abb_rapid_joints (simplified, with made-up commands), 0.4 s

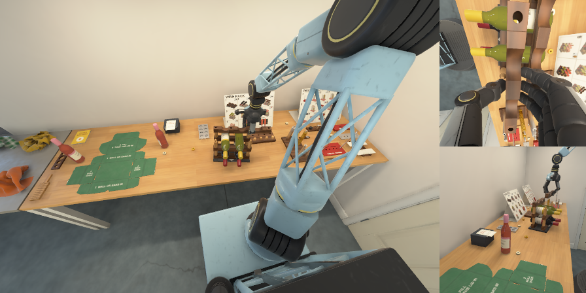R joints 39 20 29 120 -16 39 14, 598 -141 288, 7 -3 -100, 97 -24 7, 22, tips 0 -23 175, 30 22 178, 0 22 178, -30 22 178. Torso joints 576. Base. Camera 14 186 921, 61 -14 -78, -23 -97 0
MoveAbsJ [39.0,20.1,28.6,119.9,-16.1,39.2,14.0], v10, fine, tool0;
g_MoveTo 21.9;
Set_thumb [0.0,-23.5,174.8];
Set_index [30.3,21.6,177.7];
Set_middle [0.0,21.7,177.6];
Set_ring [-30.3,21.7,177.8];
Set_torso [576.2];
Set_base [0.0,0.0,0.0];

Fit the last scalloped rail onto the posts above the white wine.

MoveAbsJ [29.1,21.9,28.1,117.4,-17.1,39.8,24.4], v300, fine, tool0;
g_MoveTo 7.3;
Set_thumb [0.0,1.6,163.8];
Set_index [30.3,6.8,172.7];
Set_middle [0.0,8.3,173.4];
Set_ring [-30.3,7.8,173.4];
